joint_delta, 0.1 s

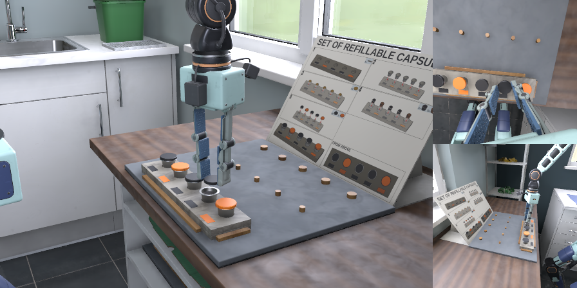R joints 28 25 9 121 -7 34 -29, 414 -138 89, 1 0 -100, 25 -97 1, 34. Torso joints 353. Camera -34 -797 424, 53 77 -34, 82 -57 0

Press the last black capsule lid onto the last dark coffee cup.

R500501499511500492500491
